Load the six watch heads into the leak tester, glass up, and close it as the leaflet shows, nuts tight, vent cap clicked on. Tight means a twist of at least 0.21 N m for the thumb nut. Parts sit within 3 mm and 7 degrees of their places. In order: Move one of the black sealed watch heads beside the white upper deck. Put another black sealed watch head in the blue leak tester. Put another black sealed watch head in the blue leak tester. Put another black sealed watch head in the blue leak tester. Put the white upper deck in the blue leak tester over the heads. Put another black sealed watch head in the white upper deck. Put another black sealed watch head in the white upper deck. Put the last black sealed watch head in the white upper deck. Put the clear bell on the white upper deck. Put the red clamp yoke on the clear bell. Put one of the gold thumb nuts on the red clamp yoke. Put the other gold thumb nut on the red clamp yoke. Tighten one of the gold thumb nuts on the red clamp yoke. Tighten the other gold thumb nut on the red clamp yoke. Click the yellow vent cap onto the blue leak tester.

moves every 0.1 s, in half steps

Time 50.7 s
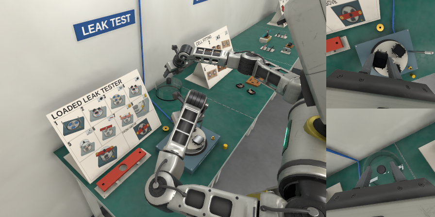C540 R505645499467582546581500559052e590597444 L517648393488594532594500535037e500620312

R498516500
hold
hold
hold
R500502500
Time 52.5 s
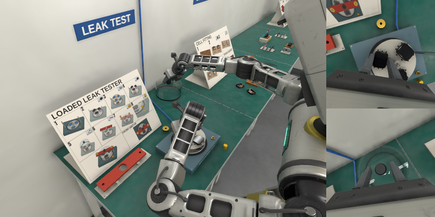C540 R505655499467582547582500558052e588602443 L517659394487594533594500535037e501625309

R500500500500500500460
R500500500500500500460
R500500498500500500471
L500500500500500500510
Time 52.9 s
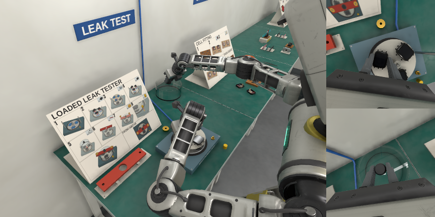C540 R505655499467582547582500558030e588602443 L517659394487594533594500535037e501625309

L500500500500500500506
hold
hold
R500496498
R500478498
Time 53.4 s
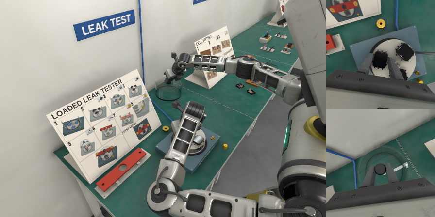C540 R505655499467582547582500558030e588602443 L517659394487594533594500535043e501625309

R500458500e501476504
R498452502e502472502 L500498498
R500462500
R500480500
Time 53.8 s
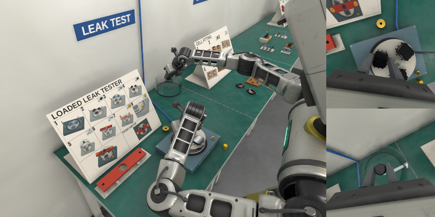C540 R505648499467582547582500558030e589597444 L517659394487594533594500535043e501625309

hold
hold
hold
hold
R506488477500492500500 L498474500500502500500
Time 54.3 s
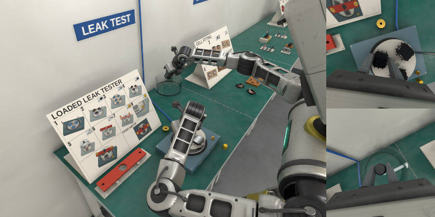C540 R505646499467582546581500558030e589597444 L517658393488594533594500535043e501625309

R510478451500486498500 L488448500498506500500
R514468431498480498500 L458444497498518500500
R516466418496476497500 L422458495498532500523
R517464412498474498500 L400484493498542500500
